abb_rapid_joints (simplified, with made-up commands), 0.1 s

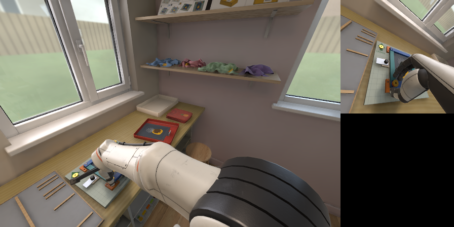R joints -6 -17 137 -26 29 20, 502 34 866, -1 -1 -100, 99 -12 -1, 37, tips 22 37 177, 34 95 178, 9 95 178, -14 57 94, -31 55 85. Torso joints 359. Base. Camera 7 95 1452, 64 -59 -49, -68 -73 0
MoveAbsJ [-5.7,-16.8,136.8,-26.3,29.3,19.9], v10, fine, tool0;
g_MoveTo 36.5;
Set_thumb [21.7,37.4,176.6];
Set_index [33.7,95.1,177.8];
Set_middle [9.1,95.3,178.0];
Set_ring [-13.9,57.1,93.6];
Set_little [-30.6,55.2,84.9];
Set_torso [359.2];
Set_base [0.0,0.0,0.0];

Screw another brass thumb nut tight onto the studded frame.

MoveAbsJ [-1.8,-16.9,136.9,-8.2,26.7,-4.6], v800, fine, tool0;
g_MoveTo 36.8;
Set_thumb [21.7,36.7,176.8];
Set_middle [9.1,95.4,178.0];
Set_ring [-14.0,57.2,93.4];
Set_little [-30.4,55.1,85.0];
Set_base [-0.1,0.1,0.0];
